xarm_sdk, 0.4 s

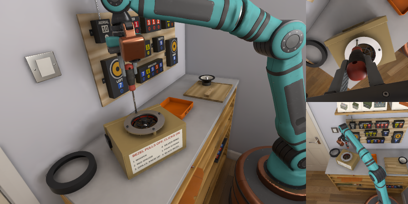R 712 360 1140, 0 0 -100, -67 -74 0, 30. Camera 377 824 1301, 43 -78 -46, -90 -43 -10
arm.set_servo_cartesian([712.2, 360.0, 1139.6, -179.8, -0.2, -42.3])
arm.set_gripper_position(233)

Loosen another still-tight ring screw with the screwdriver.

arm.set_servo_cartesian([711.8, 359.4, 1137.1, -180.3, 0.1, 4.4])
arm.set_gripper_position(162)
